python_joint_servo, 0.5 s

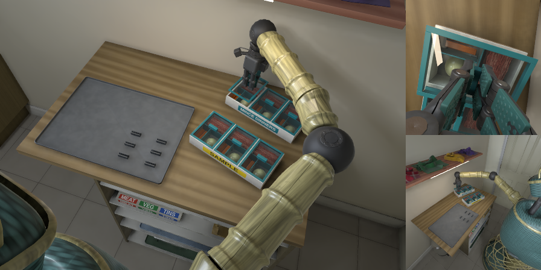R joints 104 39 73 66 -76 -87 -35, 934 -344 98, -1 1 -100, 87 -49 -1, 10. Torso joints 591. Base. Camera 43 -258 954, 58 5 -82, 16 -99 5
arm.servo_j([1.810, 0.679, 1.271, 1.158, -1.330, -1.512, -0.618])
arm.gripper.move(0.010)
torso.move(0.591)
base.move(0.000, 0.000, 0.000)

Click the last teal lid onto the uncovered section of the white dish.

arm.servo_j([1.770, 0.682, 1.279, 1.163, -1.351, -1.483, -0.615])
arm.gripper.move(0.000)
torso.move(0.592)
